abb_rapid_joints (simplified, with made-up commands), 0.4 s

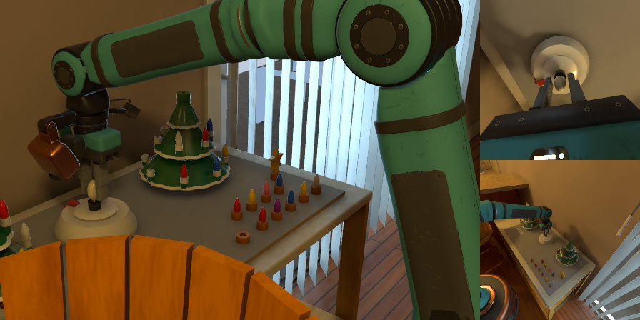R joints -19 13 97 0 70 -86, 734 235 93, 1 0 -100, -96 -27 0, 30. Camera -260 655 613, 73 -55 -40, -59 -80 2
MoveAbsJ [-19.4,12.8,96.6,-0.4,70.1,-86.4], v10, fine, tool0;
g_MoveTo 30.1;

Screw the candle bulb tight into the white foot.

MoveAbsJ [-19.4,12.9,96.4,-0.3,70.4,-144.2], v10, fine, tool0;
